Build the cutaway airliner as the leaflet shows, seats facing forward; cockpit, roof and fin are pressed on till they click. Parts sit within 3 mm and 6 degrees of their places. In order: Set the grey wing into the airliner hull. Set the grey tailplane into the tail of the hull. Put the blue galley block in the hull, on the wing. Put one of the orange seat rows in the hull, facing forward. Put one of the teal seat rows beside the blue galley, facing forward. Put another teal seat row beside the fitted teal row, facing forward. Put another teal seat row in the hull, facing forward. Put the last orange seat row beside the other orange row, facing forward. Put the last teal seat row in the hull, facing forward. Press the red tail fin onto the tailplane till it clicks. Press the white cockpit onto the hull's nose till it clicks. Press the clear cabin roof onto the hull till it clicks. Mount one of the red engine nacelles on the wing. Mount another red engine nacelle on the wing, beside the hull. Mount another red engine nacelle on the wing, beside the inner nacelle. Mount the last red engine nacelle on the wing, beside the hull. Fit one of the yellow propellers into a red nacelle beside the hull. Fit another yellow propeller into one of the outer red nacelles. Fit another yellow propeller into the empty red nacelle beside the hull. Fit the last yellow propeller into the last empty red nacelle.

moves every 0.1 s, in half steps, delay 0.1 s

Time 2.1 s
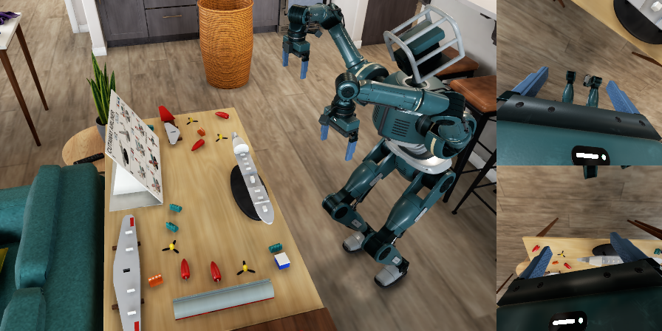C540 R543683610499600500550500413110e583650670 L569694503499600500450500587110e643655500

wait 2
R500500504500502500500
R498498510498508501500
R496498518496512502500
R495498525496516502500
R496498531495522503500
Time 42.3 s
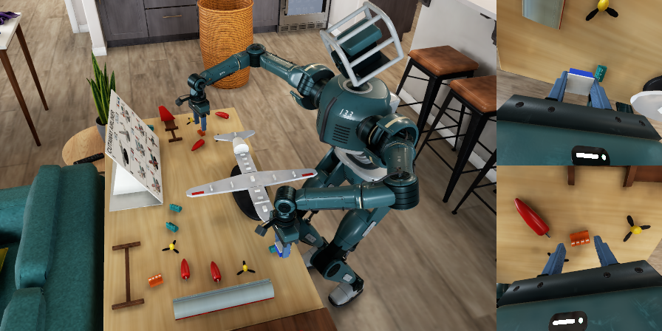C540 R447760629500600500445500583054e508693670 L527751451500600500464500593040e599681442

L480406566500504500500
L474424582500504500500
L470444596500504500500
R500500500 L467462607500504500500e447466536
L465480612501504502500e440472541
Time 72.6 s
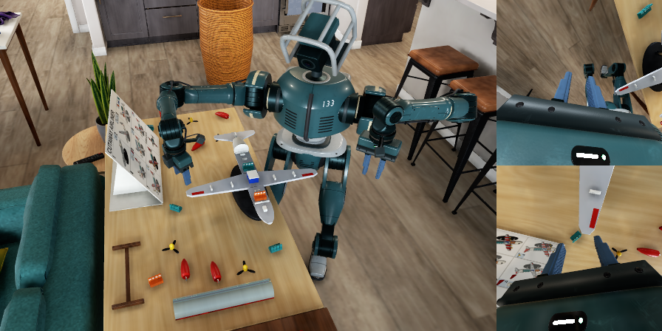C540 R443732506507599514564507423054e432688572 L593700479499600499414500551028e658661511

R456596506518446478500e511530468
R480590522514454479500e504530482
R496574527510466484500e500526496
R502552521506480490500
R502534513503490496500
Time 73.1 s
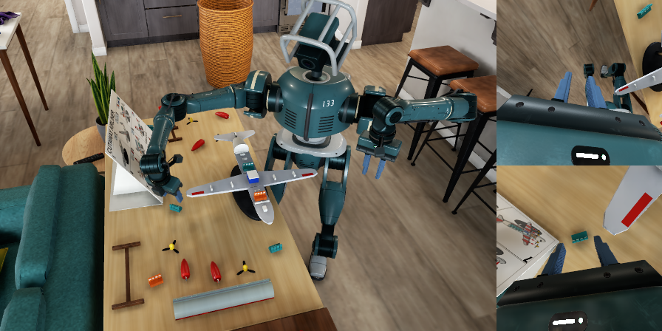C540 R434754508514594532590502456054e433695564 L592699478499600499414500551028e659661511

R502518504501496497500
R501508502500498500500
R501504502
R500502500500500500500
hold
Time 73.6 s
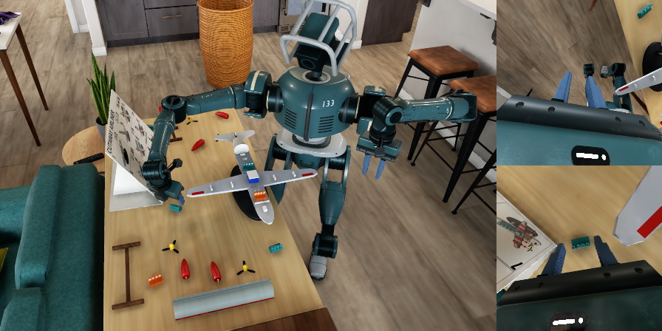C540 R434759510514593534592501461054e433697565 L593700479499600499414500551028e659661511

hold
hold
R500510500
R499522498
R499528498
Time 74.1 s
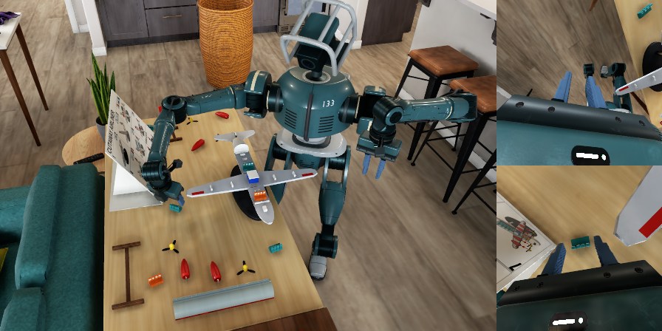C540 R434760510515593534592500461054e433698564 L593700479499600499414500551028e659661511

R499528498
R500528500
R500524500
R500516500
R500510500
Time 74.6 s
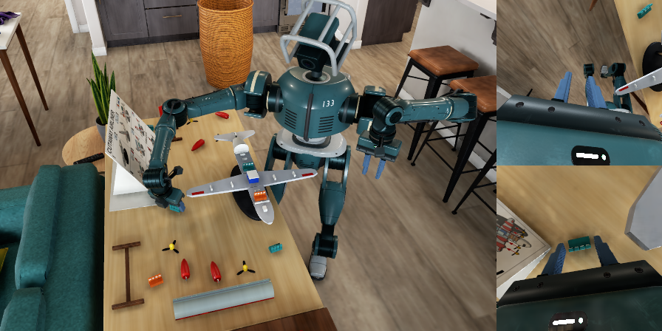C540 R434767509514593534592500461054e434700563 L593700479499600499414500551028e659661511

hold
hold
R500500500500500500474
hold
hold
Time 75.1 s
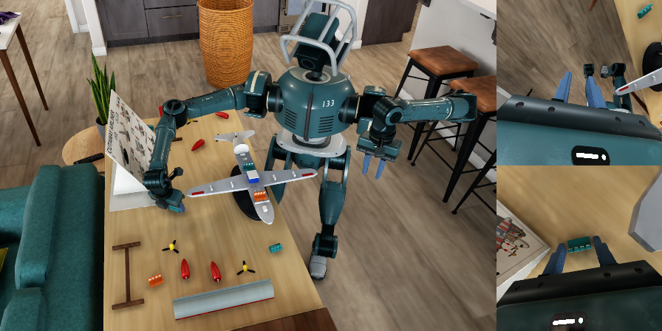C540 R434768509514593534592500461047e434701563 L593700479499600499414500551028e659661511

hold
hold
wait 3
R500480500
R502456499
R504428500498502501500
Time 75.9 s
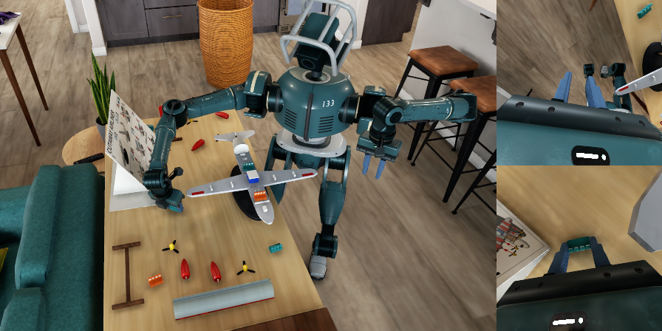C540 R434767509514593535592500461039e434701563 L592700479499600499414500551028e659661511

R509412500500506500500
R513400500499510503500
R520396499499514503500e499460507
R527394500499518503500e501458506
R533396499498520501500e504452507
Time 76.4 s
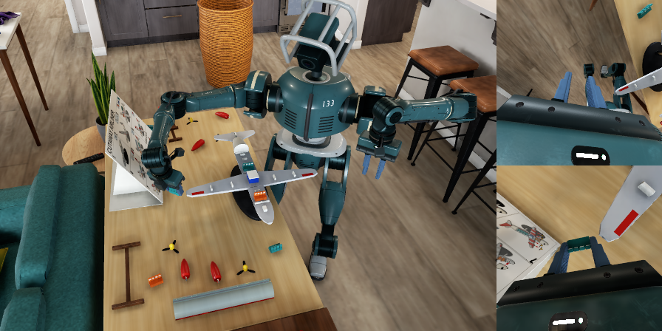C540 R437744509515593532589501455039e433692566 L593700479499600499414500551028e658661511

R539400498496524502500e505446506
R546400497497530504500e511430512
R553404498497536504500e512436514
R559406497496540502500e513442512
R565412496496544502500e513448513
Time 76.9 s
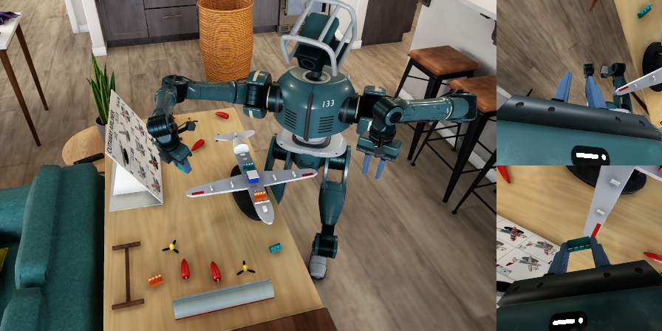C540 R448718508520595525575501434039e435678569 L593700479499600499414500551028e658661511

R572418495496550502500e514454511
R582428494497556499500e512464510
R591438494496562497500e510468511
R600460494500568496500e507474514
R605488494501572493500e504482516
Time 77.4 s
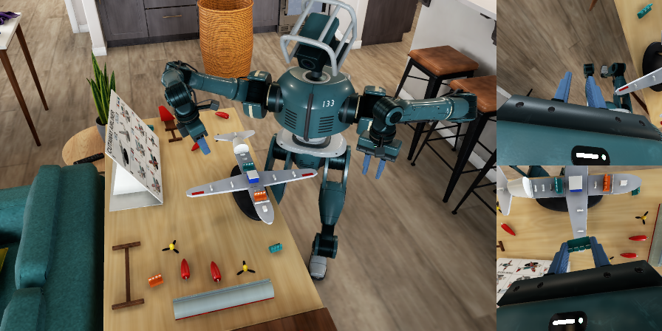C540 R468697507528595510538499408039e438666571 L592699479499600499414500551028e658661511

R595528492500566491500e494504514
R578560494500554491500
R556588496502540490500
R538600496501528493500
R520598499500516496500
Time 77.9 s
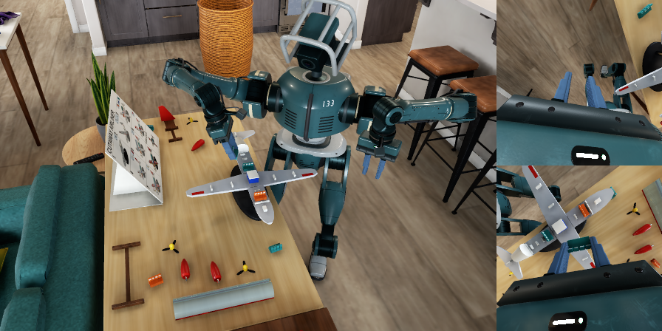C540 R489703506535594495490499401039e437667574 L593700479499600499414500551028e658661511

R509582500499508498500
R502560499
R502538499
R500518500
R500506500
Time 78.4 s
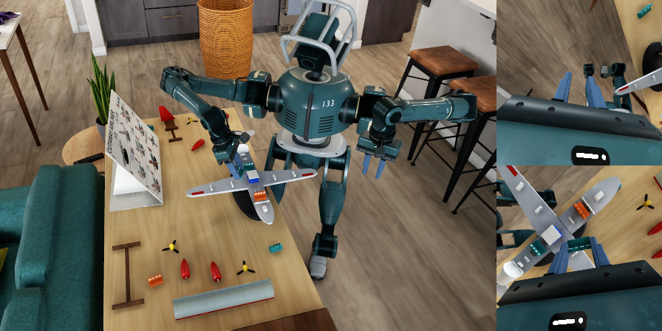C540 R493724505537593492479499402039e434674574 L593700479499600499414500551028e658661511

hold
hold
B499501496
B498502486
B495505472
B492508457
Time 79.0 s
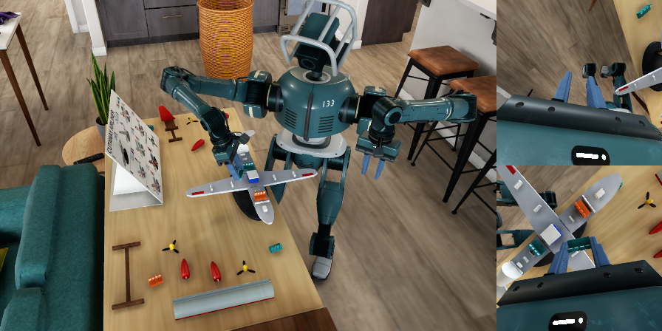C540 R492725506537593491478499402039e434674576 L591700478499600499415500552028e658661510

B489511444
B488513434
B487515428
B487516424
B487515424
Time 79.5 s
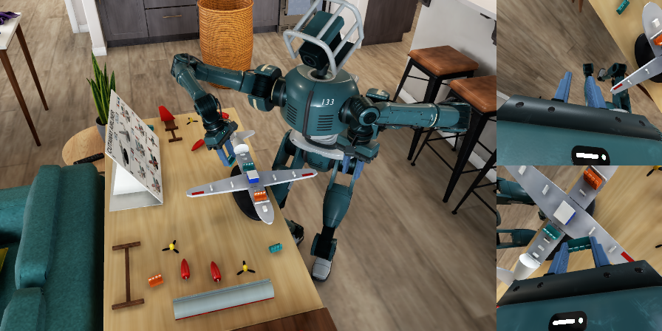C540 R484725526534593484459499409039e441674606 L575700478499600499427500568028e646661496

B488514429
B488513434
B490511445
B492508456
B495505471
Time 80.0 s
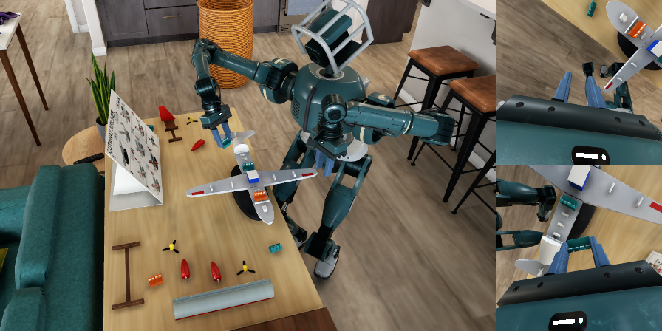C540 R479725551529593476438499422039e457674639 L556699483499600499446500584028e629661482

B498503486
hold
hold
hold
hold
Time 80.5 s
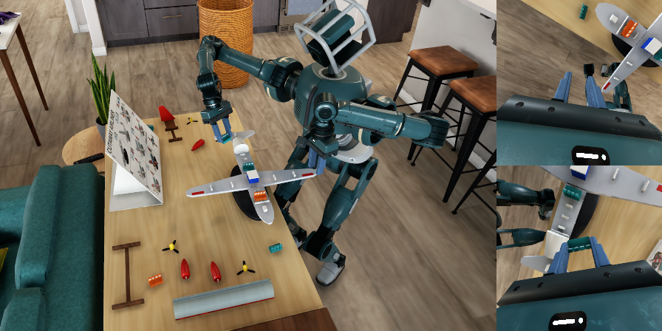C540 R478725556528593475434499425039e461674645 L552700484499600499450500587028e625661480

hold
R515510490500512500500
R532524479501528502500
R552538465501544502500
R562546458501554502500
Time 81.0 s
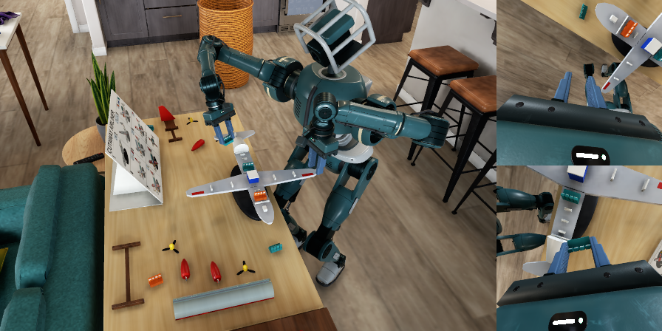C540 R482727554525593473427499431039e461674644 L552699484499600499450500587028e625661480

R566548458500556500500
R558540464499550498500e509464442
R543530474498538496500e510468453
R525518483497524499500e507480470
R512508492497514499500
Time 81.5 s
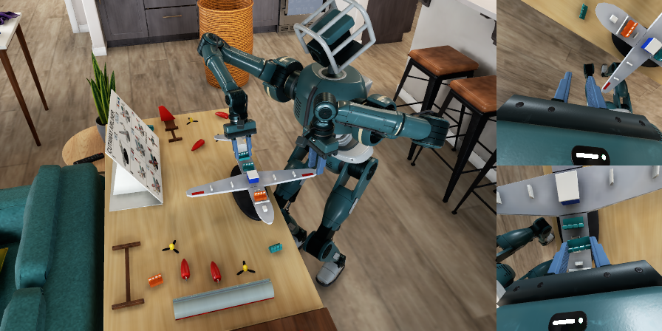C540 R496737545512593465405500468039e463666631 L552700484499600499450500587028e625661480

R506504495
hold
R502502499500502500500
hold
hold
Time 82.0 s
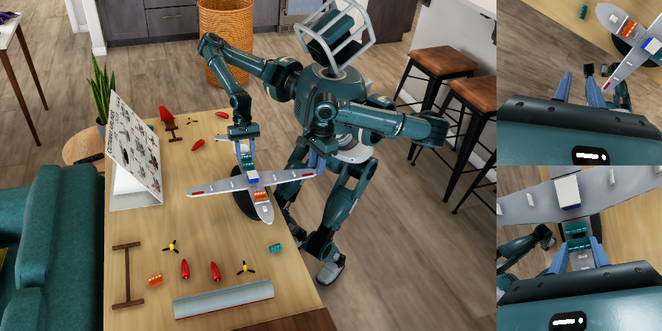C540 R498739543510592463403500474039e463665629 L552700484499600499450500587028e625661480

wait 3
R499502498
R499504498497500499500
R500508500
R501508502
R502506499
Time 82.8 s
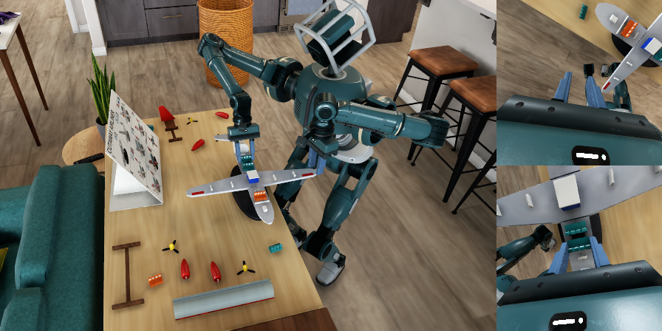C540 R498740543510592462403500475039e463666629 L552700484499600499450500587028e625661480

R500504500
R500506500
R500508500
R500508500
R500506500
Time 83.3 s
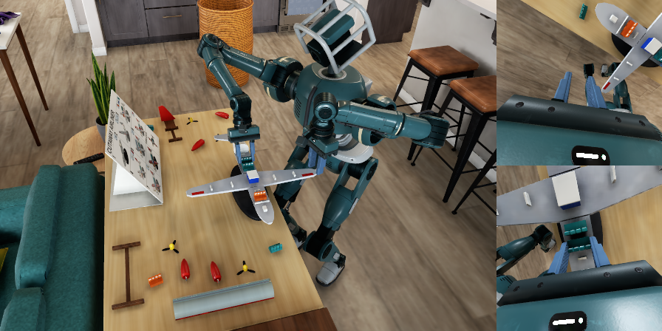C540 R498741543510592462403500474039e462666628 L552700484499600499450500587028e625661480

R500504500
hold
R500502500
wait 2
R500502500500500500511
hold
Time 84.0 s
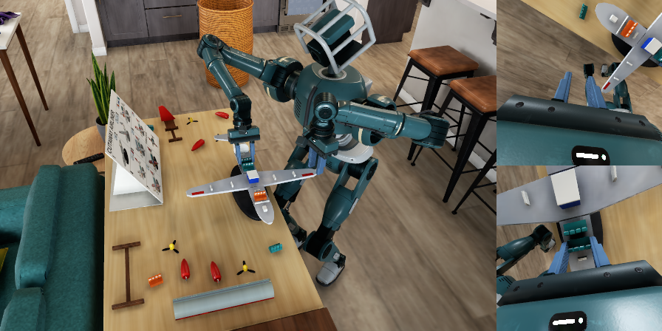C540 R498742543510592462403500474039e462666628 L552700484499600499450500587028e625661480

hold
hold
R500480500
R500446500
R494428510500502500500
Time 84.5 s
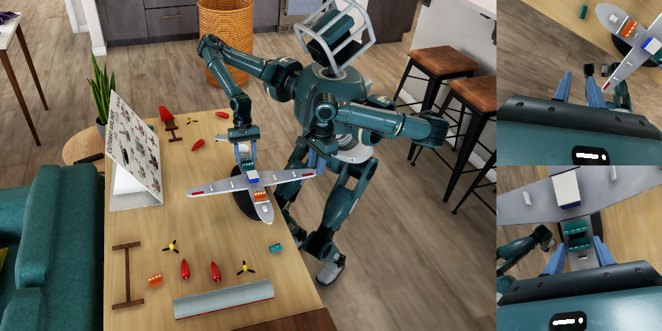C540 R498740543510592462403500474050e462666629 L552700484499600499450500587028e625661480

R483438529502504499500e507488555
R464454554503510496500e507506580
R448462574504520491500e509524601
R434470587507532487504
R428484592510544484500
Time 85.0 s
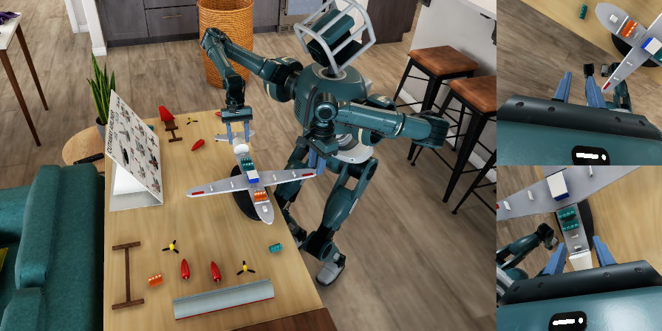C540 R490726556510592463401505485050e464666645 L552700484499600499450500587028e625661480

R424498594512552483500
R421508592512558480500
R418512591512564480500
R417518589514568479500
R417518589517572480500
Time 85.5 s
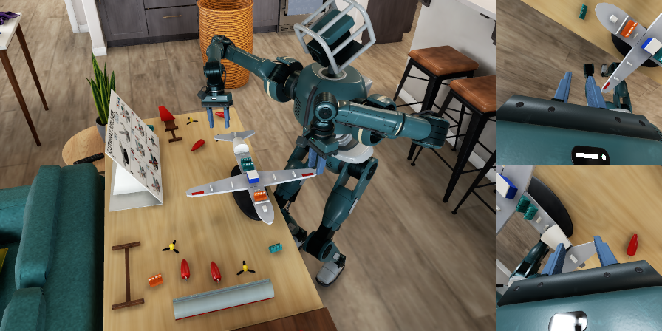C540 R470726579509594467408520534054e469684670 L552700484499600499450500587028e625661480

R415520588517576480500
R415518585517580480500
R416518583517582480500
R418514577516582483500
R419512575516582483500
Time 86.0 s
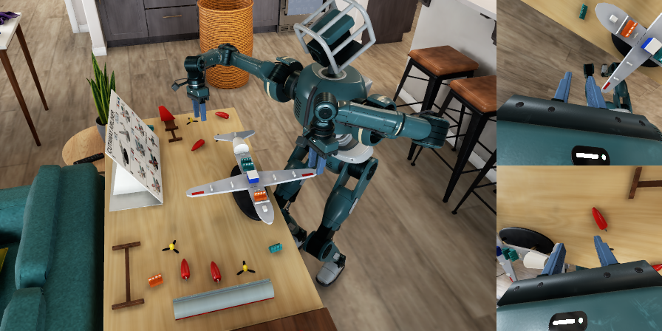C540 R451730599507596474449526582054e475697680 L552699484499600499450500587028e625661480

R422512571515582486500
R424510567516582487500
R427508564514580488500
R428508561515580490500
R426510558513582491500
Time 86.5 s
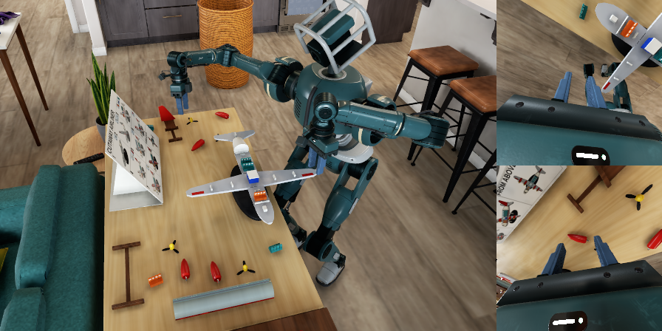C540 R430733619505598483527515595054e477699681 L552700484499600499450500587028e625661480

R428510552512582494500
R429512550512580494500
R427516546513580495500
R424522541512582496500
R422530537513582498500e473470460
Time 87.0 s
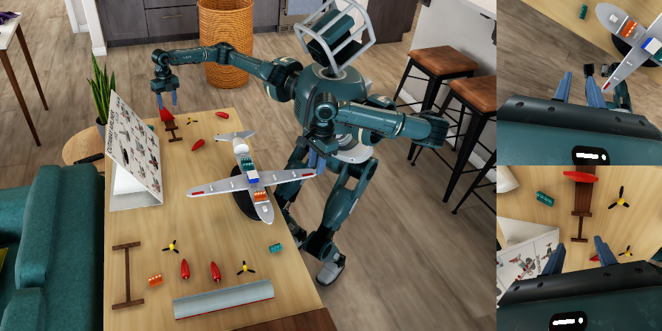C540 R411737632502600492584502553054e473695677 L552700484499600499450500587028e625661480

R419546530511578499500e467470447
R416564516510570502500e461482432
R423576503508556503500
R440576492505536502500
R461562489501518502500
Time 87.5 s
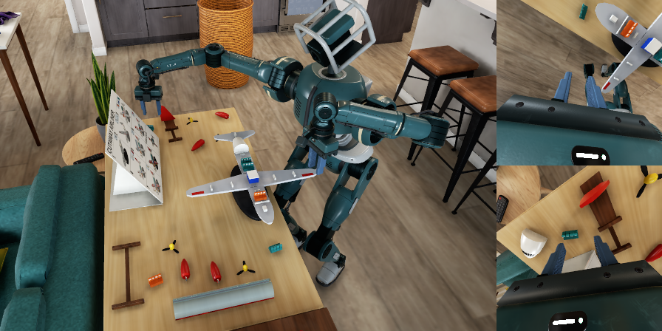C540 R391751638500600500600500495054e464690662 L552700484499600499450500587028e625661480

R476544488
R487526491501500502500
R493514495
hold
hold
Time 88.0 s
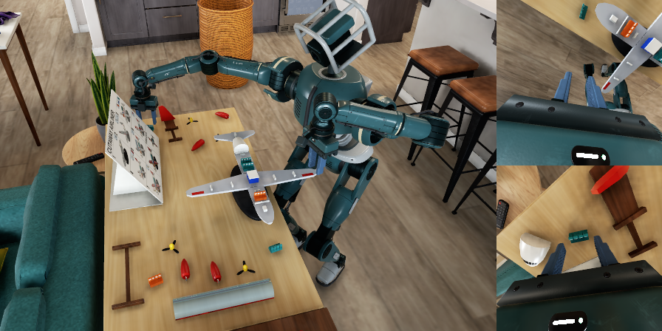C540 R387760636499600501600501491054e459693651 L552700484499600499450500587028e625661480

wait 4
R500510500
R498524501
R498538501
R500544500
R500532500
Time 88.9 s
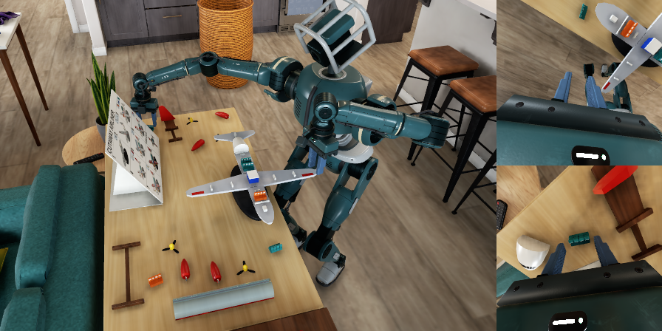C540 R386764636499600501600501491054e459695651 L552700484499600499450500587028e625661480

R500516500
hold
hold
R500500500
R500500500500500500474
hold
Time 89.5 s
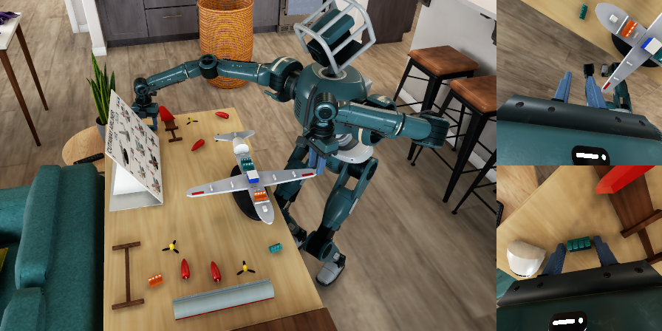C540 R386768636499600501600501491054e459697650 L552700484499600499450500587028e625661480

hold
hold
hold
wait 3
R500482500
R500460500
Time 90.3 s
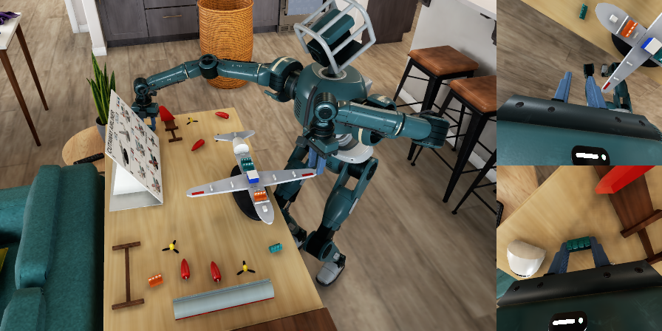C540 R386768636499600501600501491039e459697650 L552700484499600499450500587028e625661480

R503432496
R505416493500498500500
R511404486500496500500
R517402480500496500500
R528410468500492500500
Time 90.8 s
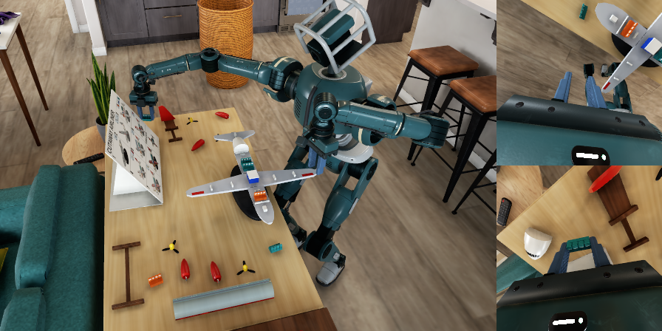C540 R387751634499600501600501492039e460690653 L552700484499600499450500587028e625661480

R540422455499490498500e514466520
R552444443499486498500
R560466429502484499500
R565494425502482499500
R565516425499482498500
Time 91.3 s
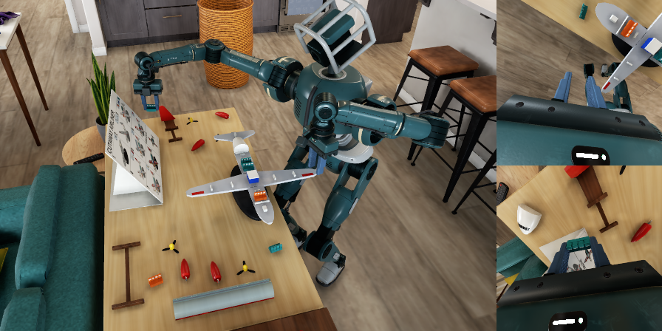C540 R398733621499600501600501502039e463683659 L552700484499600499450500587028e625661480

R564534427497484499500
R562542428499484498500
R552544438499486498500
R542540450499488498500
R531532464500492500500
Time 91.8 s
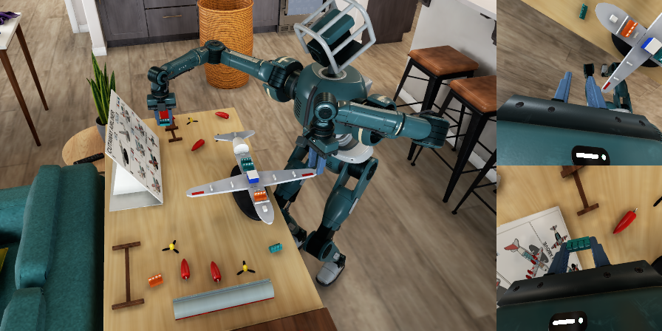C540 R414741603500600501599500517039e463685659 L552700484499600499450500587028e625661480

R520520477500494500500
R510512488
hold
hold
hold
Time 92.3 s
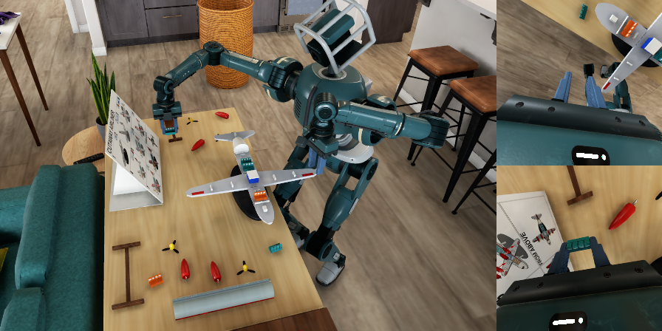C540 R419746597500600500598500521039e462686658 L552700484499600499450500587028e625661480

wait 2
B499503496
B498508489
B496514480
B495519472
B494524464
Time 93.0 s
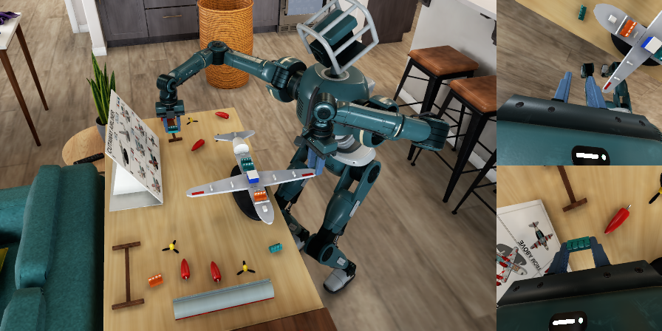C540 R422746602500600500598500518039e467686660 L551700483499600499454500589028e624661477

B493529458
B491533452
B491536448
B491537446
B491538445
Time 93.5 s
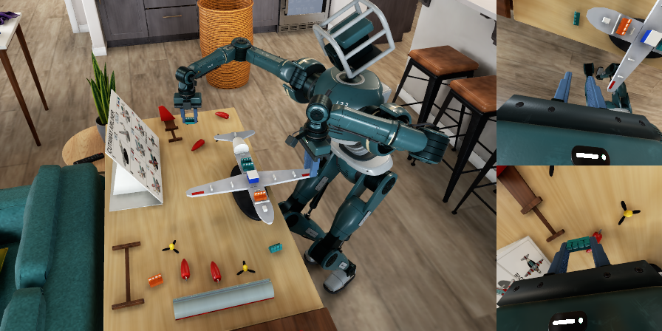C540 R439746619500600500600500501039e491686669 L547699481499600499469500595028e618661463

B490539443
B491537445
B491536448
B492533452
B492529457
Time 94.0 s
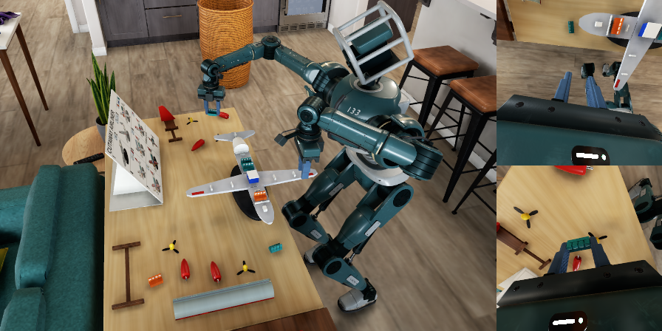C540 R463746635500600500598500482039e524686674 L541700479499600500488500599028e608661448

B494525463
B495520470
B496515478
B497509486
hold
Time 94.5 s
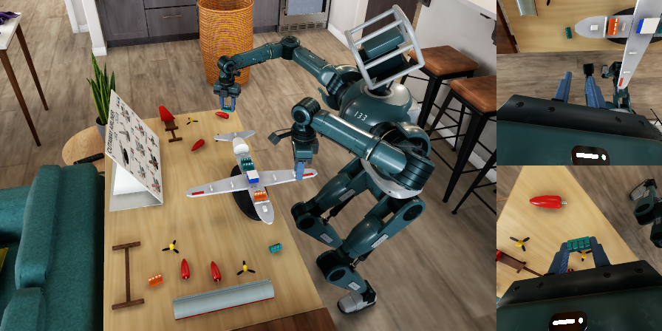C540 R478746642500600500596500471039e545686674 L538700478499600500499500600028e600661439

hold
R501500497 B500500500
R503492480500496500500
R509482460500492500500
R513474433500488500500
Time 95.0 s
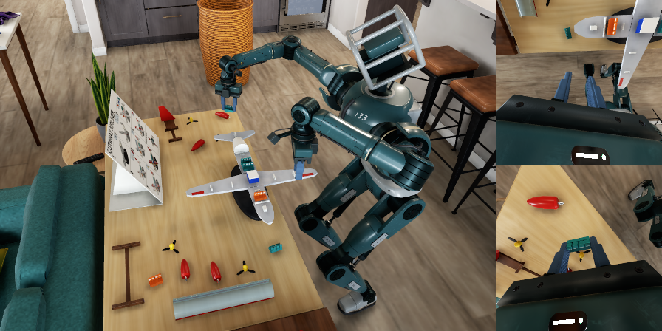C540 R479745640500600500596500472039e546685673 L538699478498600500500500600028e599661438

R518466412500484500500
R521462395500482500500
R522462393500482500500e469466462
R523464390500480500500
R523466390499480498500
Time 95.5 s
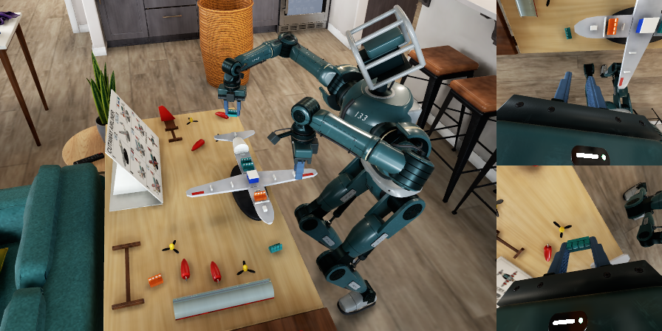C540 R484736616500600501599501486039e540680667 L538700478499600500500500600028e599661438

R524470387499480498500
R522472388497480499500
R523474385498480501500
R524480387500480500500e467470425
R523486385500480500500e467472418
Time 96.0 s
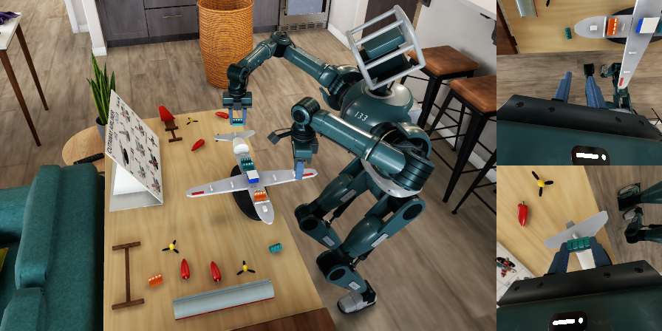C540 R490728586500600500600500504039e531672652 L538699478498600500500500600028e599661438

R524494383500480500500e470480414
R523508385498480501500e472492413
R522524393498480501500
R517542415497484499500
R511554443499490498500
